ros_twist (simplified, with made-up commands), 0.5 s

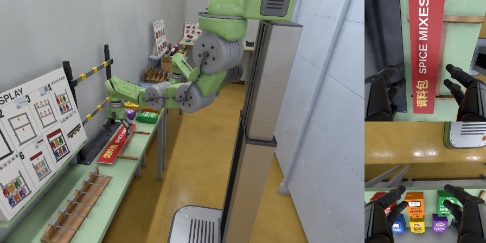R 329 -460 120, 17 0 -99, 0 100 0, 79, tips 18 -48 147, 18 47 147, -18 47 147, -18 -47 147. L 531 -93 63, 0 0 -100, -100 -2 0, 84, tips 18 50 147, 18 -50 146, -18 -50 147, -18 50 147. Base. Camera 97 903 698, 10 -88 -47, -99 -14 6

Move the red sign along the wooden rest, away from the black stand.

right_twist: {linear: {x: 0.001, y: 0.000, z: 0.000}, angular: {x: 0.00, y: 0.00, z: 0.00}}
right_gripper: {position: 0.079}
right_thumb: {thumb_x: 0.000, thumb_y: 0.000, thumb_z: 0.000}
right_index: {index_x: 0.000, index_y: 0.000, index_z: 0.000}
right_middle: {middle_x: 0.000, middle_y: 0.000, middle_z: 0.000}
right_ring: {ring_x: 0.000, ring_y: 0.000, ring_z: 0.000}
left_twist: {linear: {x: 0.003, y: 0.001, z: -0.081}, angular: {x: 0.01, y: -0.01, z: -0.02}}
left_gripper: {position: 0.084}
left_thumb: {thumb_x: 0.000, thumb_y: 0.000, thumb_z: 0.000}
left_index: {index_x: 0.000, index_y: 0.000, index_z: 0.000}
left_middle: {middle_x: 0.000, middle_y: 0.000, middle_z: 0.000}
left_ring: {ring_x: 0.000, ring_y: 0.000, ring_z: 0.000}
cmd_vel: {linear: {x: 0.000, y: 0.000}, angular: {z: 0.000}}
